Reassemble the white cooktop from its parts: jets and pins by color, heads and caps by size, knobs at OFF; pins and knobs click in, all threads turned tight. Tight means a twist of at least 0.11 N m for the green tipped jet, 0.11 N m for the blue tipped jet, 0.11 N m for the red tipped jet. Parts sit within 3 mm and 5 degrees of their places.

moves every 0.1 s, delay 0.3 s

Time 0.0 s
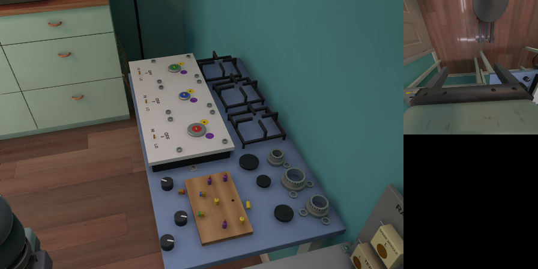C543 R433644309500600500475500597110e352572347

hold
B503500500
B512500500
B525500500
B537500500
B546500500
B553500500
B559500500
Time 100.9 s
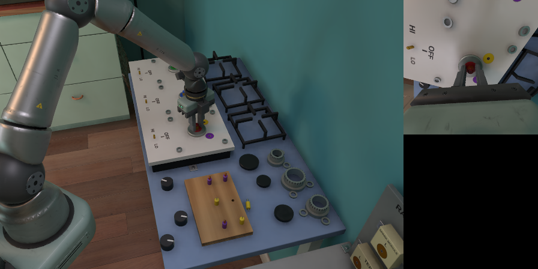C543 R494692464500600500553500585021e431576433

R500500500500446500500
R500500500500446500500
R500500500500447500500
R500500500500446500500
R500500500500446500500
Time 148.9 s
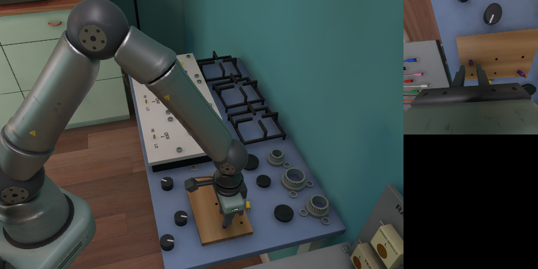C543 R513695381500600500475500597026e455568391

R500516500
R499519500
R500517499
R500511500
R500505501
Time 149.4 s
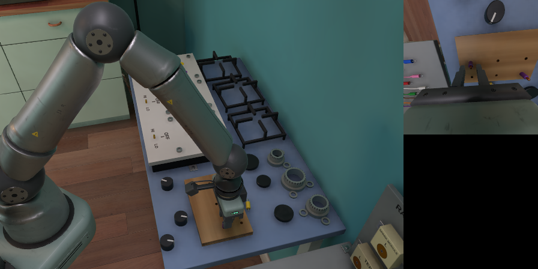C543 R513702382500600500475500597026e459571391

hold
R500500499
R500500499500500500474
R500500500
hold
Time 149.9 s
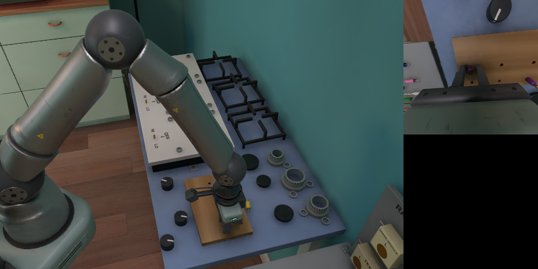C543 R513705382500600500475500597026e461573391

hold
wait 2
R500497500
R500494500
R500490500
R500487503
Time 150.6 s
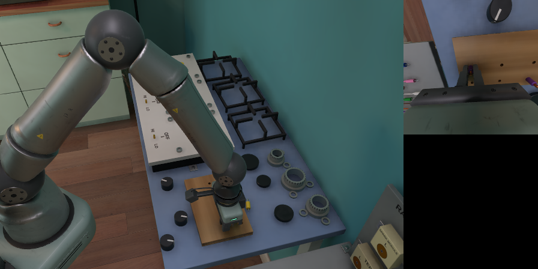C543 R513705381500600500475500597011e461573391

R498487519500504500500
R495490537500508500500
R494490546500509500500
R495489547500509500500
R495488548500509500500
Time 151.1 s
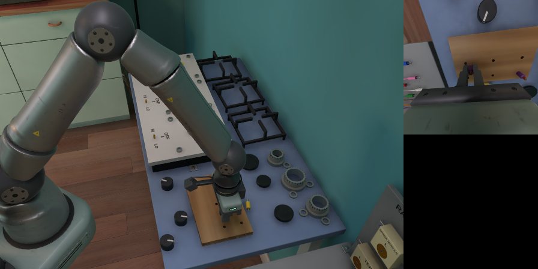C543 R512698393500600500483500598011e455569396

R494488551500510500500
R494487551500510500500
R494487552500510500500
R494487551500510500500
R494488550501510500500
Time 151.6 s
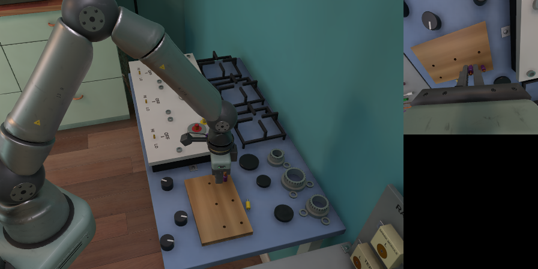C543 R509691420500600500501500600011e446568410

R494491546501509500500
R495495542500508500500
R496500536500507500500
R497504530500506500500
R497508524501505500500
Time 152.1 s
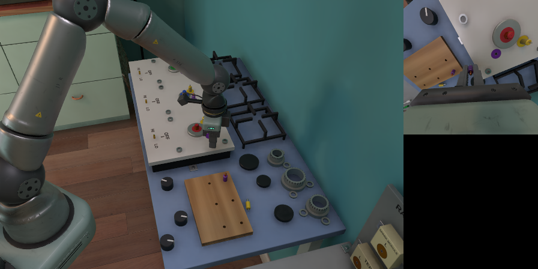C543 R506686446500600500519500598011e439571421

R497510520501504500500
R499507514500503500500
R499505508
R499502504
hold
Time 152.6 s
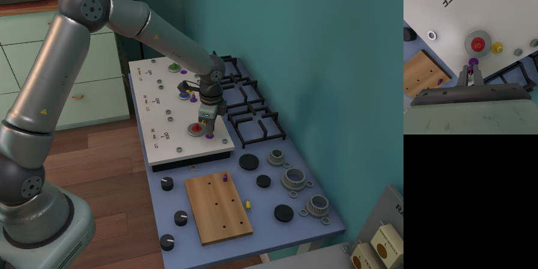C543 R505690457500600500527500596011e439576429

hold
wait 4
R500502500
R500504500
R500505500
R500505499
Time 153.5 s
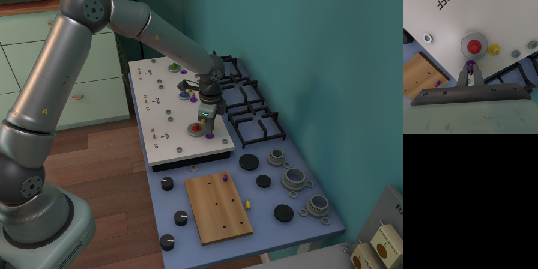C543 R504691458500600500527500596011e439576429

hold
hold
hold
R500506500
R500511500
R500514500
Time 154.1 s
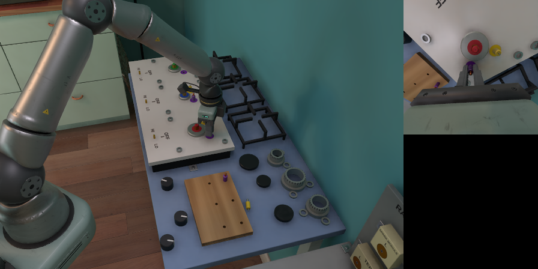C543 R504692458500600500527500596011e439577430

R500516500
R500513500
R500512500
R500507500
R500502500
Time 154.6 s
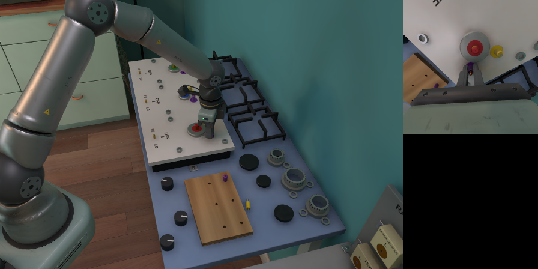C543 R504695458500600500527500596011e441578431

R500501500
hold
hold
R500501500500501500512
hold
hold
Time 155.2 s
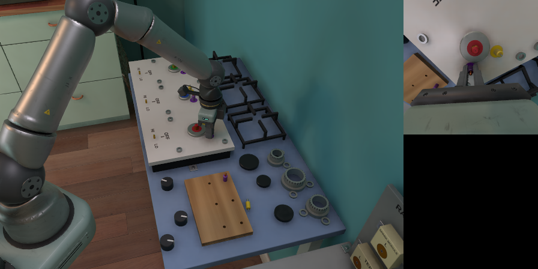C543 R504695458500600500527500596011e440578430

hold
R500494500
R500485500
R501477498500499500500
R502472494500498499500
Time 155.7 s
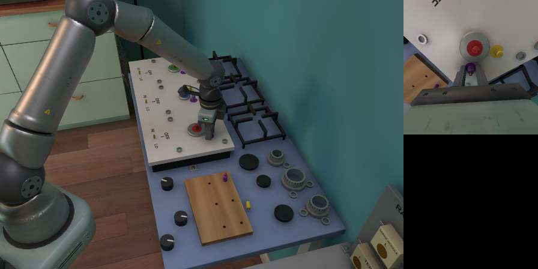C543 R504693458500600500528500596023e440578430

R504476487500497497503
R507486479500496495500
R511500469499494493500
R513511461499492491500
R514518457499491490500
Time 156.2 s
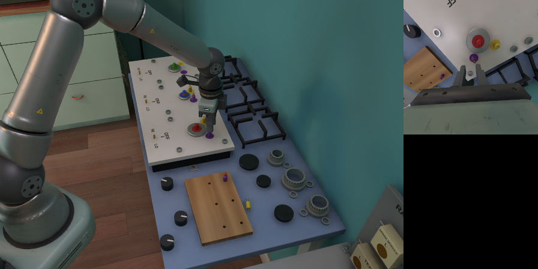C543 R506682452505600500523499597023e436571424

R515520455498491489500
R514519459498492490500
R512516466498493492500
R509512475499495494500
R505507484499497496500
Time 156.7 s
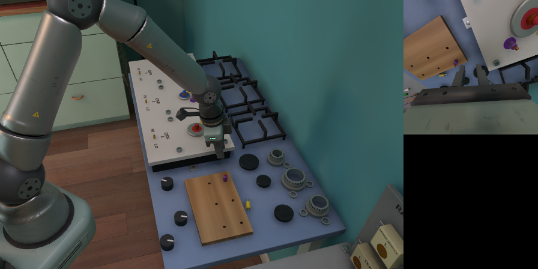C543 R514691429523597500507499600026e440568416

R502503492
hold
hold
R500500500
hold
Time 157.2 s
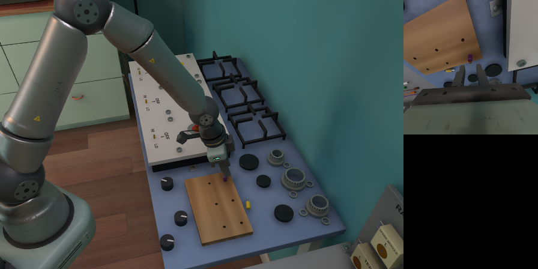C543 R517695421529596500501500600026e443568413

R500503500
R500507500
R500511500
R500515500
R500515500
R500511500
R500506500
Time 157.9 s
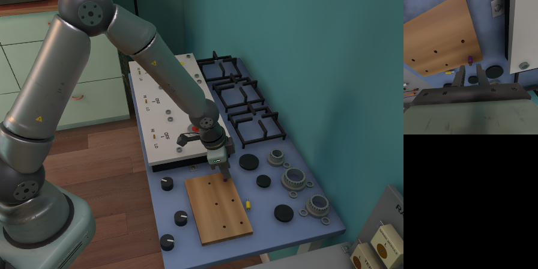C543 R517698421529596500501500600026e446570414

hold
hold
R500500500500499500474
hold
hold
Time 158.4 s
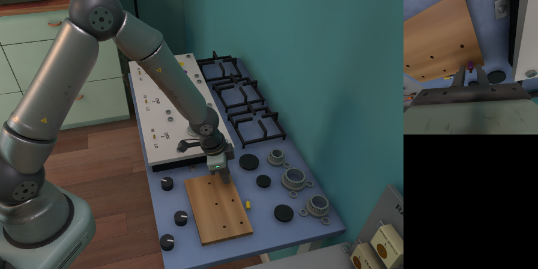C543 R517703421529596500501500600026e448572414

hold
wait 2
R500497500
R500494500
R500490500
R500485502
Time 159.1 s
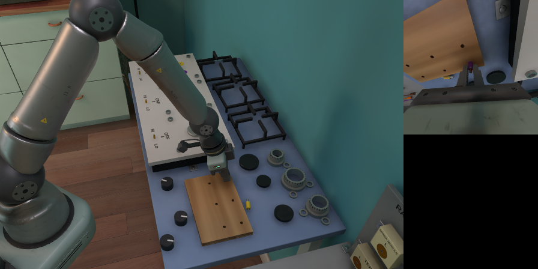C543 R517702421529596500500500600011e448572414

R496478513499496501500
R492473526499491501500
R491471531499490502500
R491470531499490502500
R491471532499489502500
